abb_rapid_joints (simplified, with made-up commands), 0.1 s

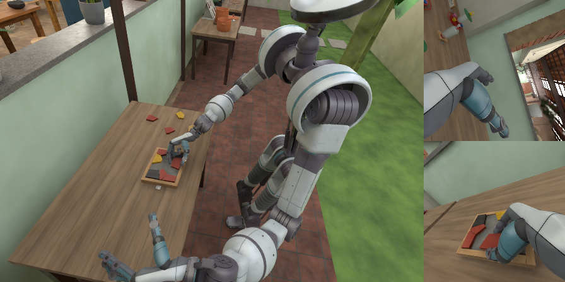R joints 13 46 -45 119 6 -32 104, 500 -54 41, 15 79 -59, 96 -26 -10, 27, tips 22 24 153, 22 88 155, 9 55 79. L joints 12 15 40 111 76 -62 57, 607 476 347, 59 -80 13, -80 -54 26, 119, tips 21 13 152, 30 -130 154, 6 -130 154. Torso joints 561. Base. Camera 474 748 949, -14 -72 -68, -99 11 9
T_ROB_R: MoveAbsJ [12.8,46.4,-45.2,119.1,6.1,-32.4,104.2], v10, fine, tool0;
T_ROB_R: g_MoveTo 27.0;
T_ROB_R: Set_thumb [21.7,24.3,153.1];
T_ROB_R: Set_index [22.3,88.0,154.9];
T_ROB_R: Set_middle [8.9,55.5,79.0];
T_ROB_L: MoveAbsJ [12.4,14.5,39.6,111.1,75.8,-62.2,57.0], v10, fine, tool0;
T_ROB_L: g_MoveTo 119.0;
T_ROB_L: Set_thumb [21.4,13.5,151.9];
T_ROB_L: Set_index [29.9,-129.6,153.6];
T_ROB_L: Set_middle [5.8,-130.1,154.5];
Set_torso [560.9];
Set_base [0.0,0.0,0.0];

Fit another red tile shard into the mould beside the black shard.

T_ROB_R: MoveAbsJ [13.4,46.4,-45.7,119.3,6.6,-33.9,103.8], v30, fine, tool0;
T_ROB_R: g_MoveTo 11.8;
T_ROB_R: Set_thumb [22.7,29.3,152.1];
T_ROB_R: Set_index [22.3,83.0,153.9];
T_ROB_R: Set_middle [8.9,54.7,79.6];
Set_base [0.0,0.2,0.0];
